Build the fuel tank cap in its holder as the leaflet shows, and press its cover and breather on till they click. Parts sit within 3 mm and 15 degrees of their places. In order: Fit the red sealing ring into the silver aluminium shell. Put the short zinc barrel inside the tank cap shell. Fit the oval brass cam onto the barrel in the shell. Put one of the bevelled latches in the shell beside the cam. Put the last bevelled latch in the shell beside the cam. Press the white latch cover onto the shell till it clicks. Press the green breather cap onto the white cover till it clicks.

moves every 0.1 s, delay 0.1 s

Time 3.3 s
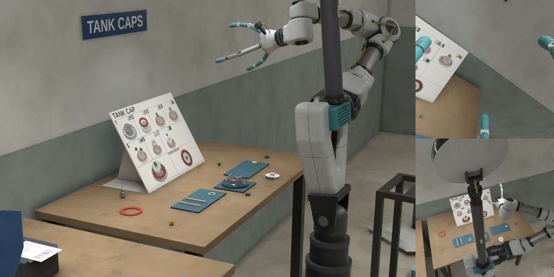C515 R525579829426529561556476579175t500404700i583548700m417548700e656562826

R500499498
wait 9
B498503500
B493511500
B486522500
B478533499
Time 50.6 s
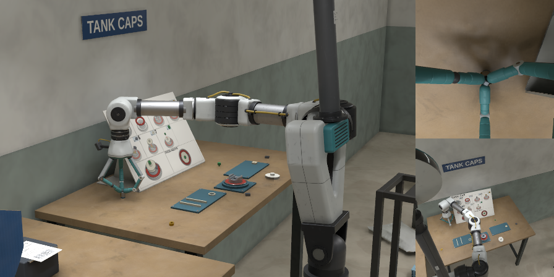C515 R431691754500600500579500562005t500493667i509505667m491505667e521618763

Ri496498499
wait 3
R500490499
R501480498
R501465494501500502500
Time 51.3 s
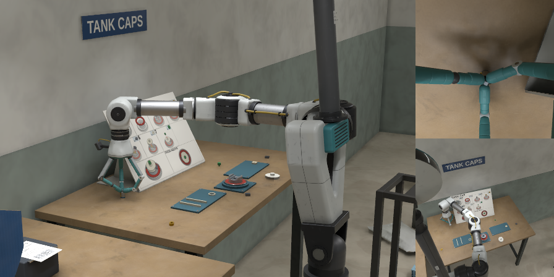C515 R431689754500600500579500562005t500493666i508504668m491505667e521617763

R503456489502499505500t500501500i496499498
R504458478503498509500
R506466471503496511500
R512480469503496511500
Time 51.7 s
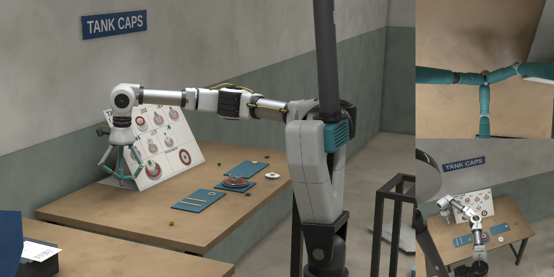C515 R432676749492600502577504563005t500493667i508504668m491505667e524612767

R521489475503496510500
R536496487504495511500m504498498
R549498498505494512500i496498497e554501544
R561499510507493514500
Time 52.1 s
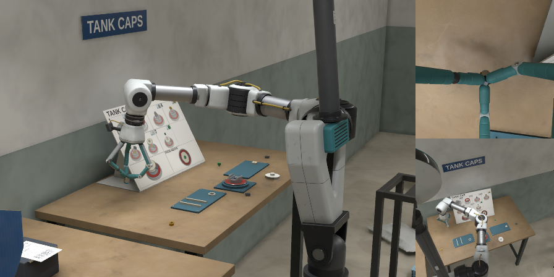C515 R439674744480598506573511568005t500493667i508504667m491505667e535612777

R567499517508493513500
R569500522508492509500
R568500524507492504500
R566500526506492500500
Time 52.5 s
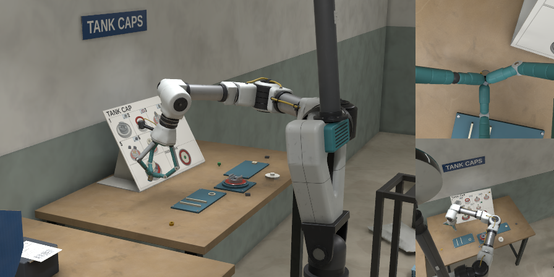C515 R459674752467593512565514574005t500493667i508504667m491505667e558611791

R565499527506493497500
R564498528506493495500
R564498529505493493500
R563498530502493489500
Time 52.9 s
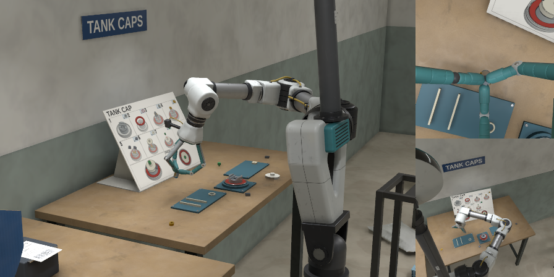C515 R480674761469594516560507580005t500493667i508504667m491505667e577611797

R563498531500493485500
R562498531497492483500e550498504
R562499531494492482500e546498501
R562500532492492483500e549500500
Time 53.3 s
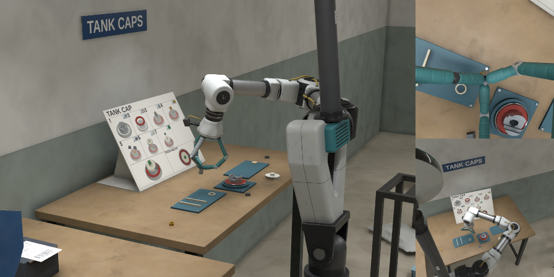C515 R500674772483598512553499585005t500493667i508504667m491505667e593611799

R561501532491493484500e547502498
R557504529492494487500
R550507525493495490500
R537510517
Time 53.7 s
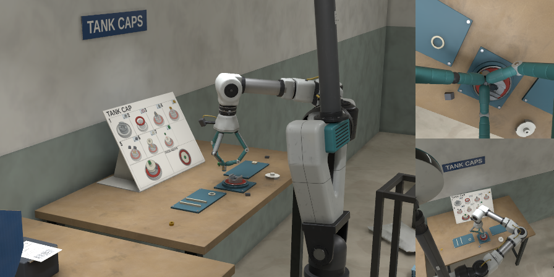C515 R520675781497600502547499588005t500493667i508504667m491505667e608611798

R524512511
R512509504499500498500
hold
hold
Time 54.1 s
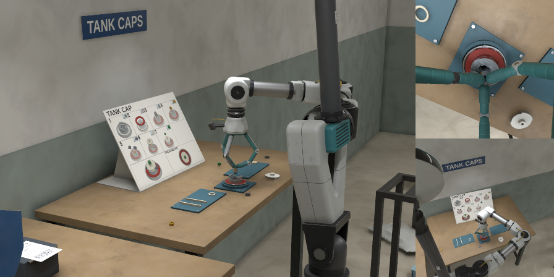C515 R526679784500600500546500589005t500493667i508504667m491505667e613613797

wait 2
R500499499500499500500
R500501498500498501500
R499503498500497501500
R499505497500496501500
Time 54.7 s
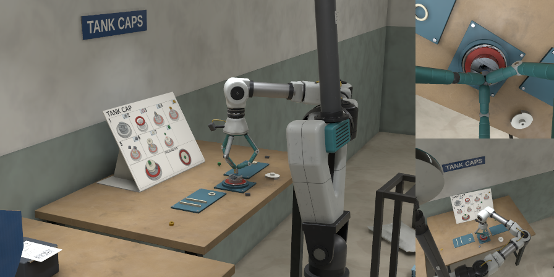C515 R526679784500600500545500589005t500493667i508504667m491505667e613613797

R499505498
R500506498
R500506498
R501506498
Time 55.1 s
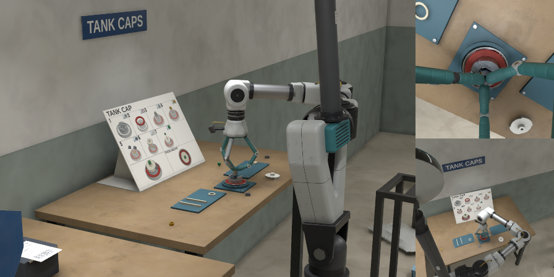C515 R525682784500600500542501591005t500493667i508504667m491505667e613613797

R500506499
R500505499
R500505499
R501505498
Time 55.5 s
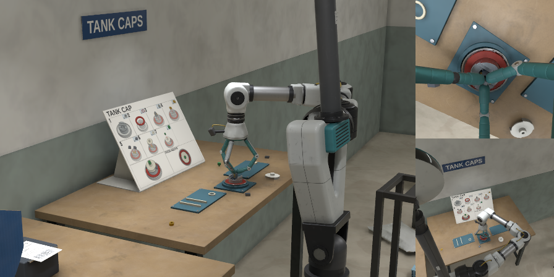C515 R525684784500600500542501591005t500493667i508504667m491505667e613614797

R501504498i496497497m505499497
hold
R500500499
hold
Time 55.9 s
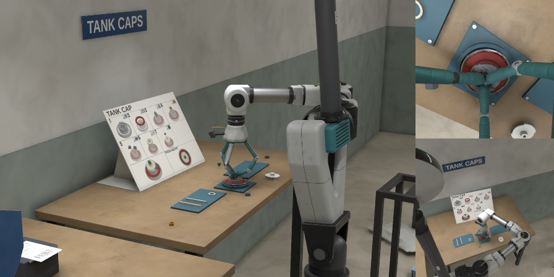C515 R526685783500600500542501591005t500493667i508504667m491505667e613614797

R500499499
hold
Rt500501500i496498498m503499499
Rt500501500i499499499m501500499
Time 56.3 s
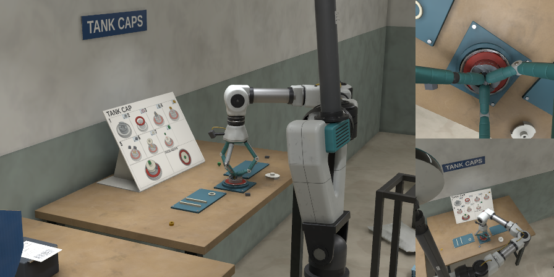C515 R526686784500600500542501591005t500493667i508504667m491505667e613614797

Rt500499500i501500500m499500500
Rt500498500i501501500m499501500
Rt500497500i502502500m498501500
Rt500495500i503502500m497502500
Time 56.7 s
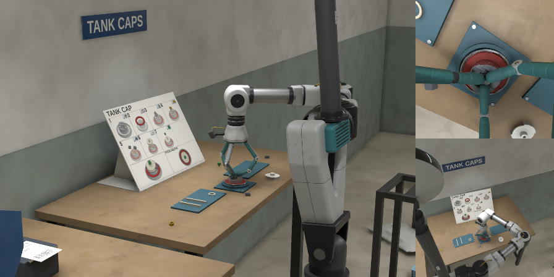C515 R525686784499600500542501591007t500491667i509504667m490505667e613614797

Ri502502500m499501500
hold
hold
hold
R500491498t500494500i505503500m495503500
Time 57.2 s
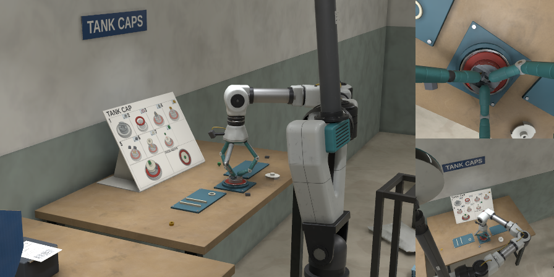C515 R525686784500600500542501591013t500487667i511506667m489507667e613614797

R499484496t500492500i507504500m493504500
R496480489501499501500
R491482478503499502500
R484486463506497506500
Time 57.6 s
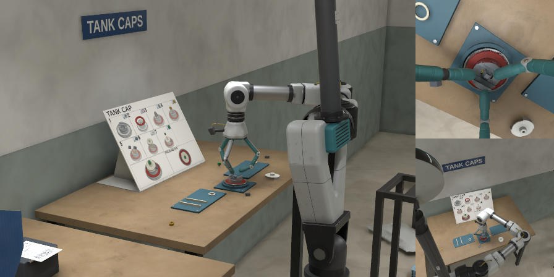C515 R524681781499600500541500591029t500479667i518510667m482510667e612613798

R477490449509496510500e481494503
R473493438511494514500
R471495432511493516500
R470497430509492516500
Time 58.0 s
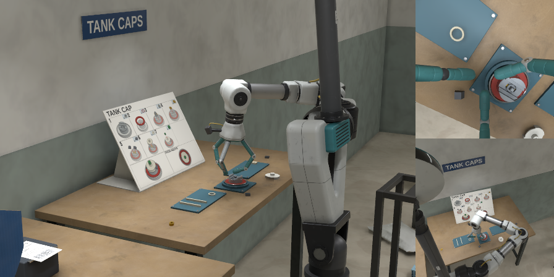C515 R516679765486598511537495593029t500479667i518510667m482511667e604611799

R470498431506492515500
R469499431502492511500
R468499432499492508500e440499496
R467499432496491504500
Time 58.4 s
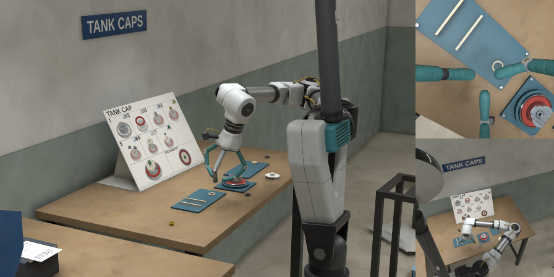C515 R505678744472595514529495595029t500479667i518510667m482511667e585612798

R467499433495491503500
R467499433494491502500
R466500433493491503500
R466502433494491502500e440505478
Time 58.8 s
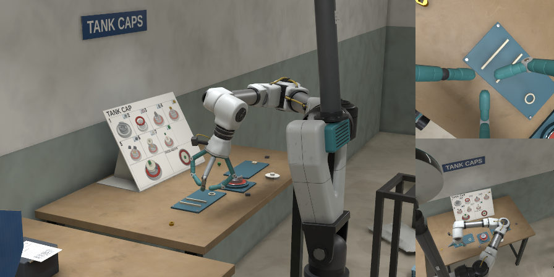C515 R494678723468595505520501598029t500479667i518510667m482511667e563612793

R466503434495492502500e441505474
R467506438497493502500e442504470
R469509444498495502500
R476513459
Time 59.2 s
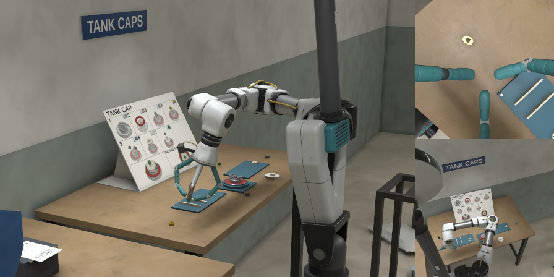C515 R483680702466594499512505599029t500479667i518510667m482511667e544613784

R483514474500498501500
R490511487
hold
hold
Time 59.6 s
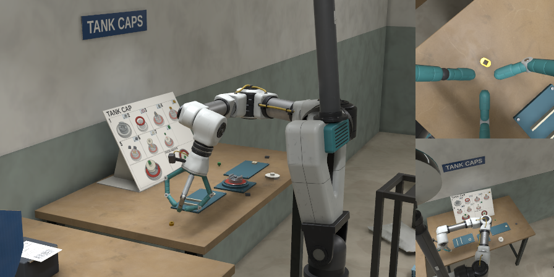C515 R479684696466594498510506599029t500479667i518510667m482511667e537615779

hold
hold
hold
R498501498500500497500
R495504498500500493500
